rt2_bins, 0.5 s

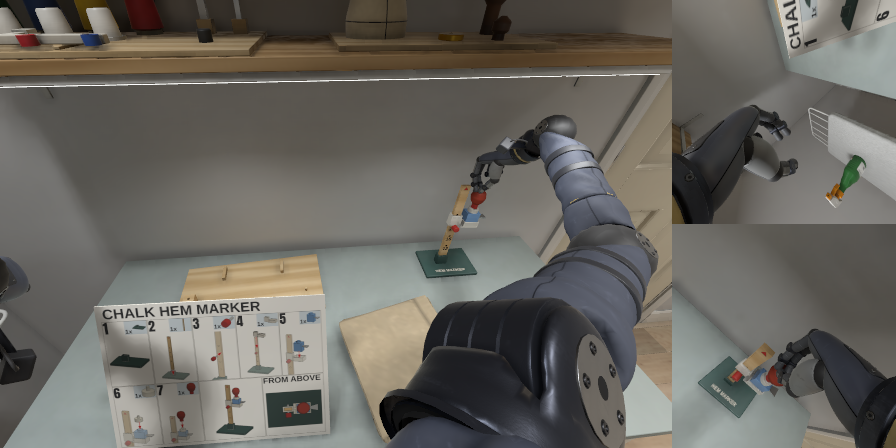R 251 -830 1041, 3 4 -100, 87 -50 1, 0, tips 15 43 121, 23 52 123, 5 49 119, -10 42 57, -22 42 51. L 637 117 1129, 58 72 -37, -58 69 43, 38, tips 15 -20 125, 24 -73 125, 6 -73 125, -10 -40 66, -22 -39 59. Base. Head -49 39. Camera 103 -56 1456, 52 -59 -62, -75 -66 0

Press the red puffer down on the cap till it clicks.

0 128 126 150 128 128 128 96 127 102 131 129 152 129 128 156 130 128 127 134 128 126 133 128 128 128 128 128 128 152 128 128 128 128 128 128 128 128 128 128 128 128 128 128 128 128 128 128 128 128
